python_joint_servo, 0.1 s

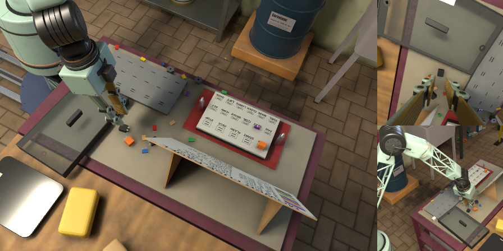R joints 33 25 115 22 30 -63, 666 -333 964, 26 5 -96, -21 98 0, 29. Torso joints 26. Base. Camera 1022 -716 1800, -16 47 -87, 89 44 8
arm.servo_j([0.569, 0.437, 2.015, 0.380, 0.522, -1.093])
arm.gripper.move(0.029)
torso.move(0.026)
base.move(0.000, 0.000, 0.000)

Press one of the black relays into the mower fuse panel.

arm.servo_j([0.573, 0.466, 2.043, 0.407, 0.470, -1.101])
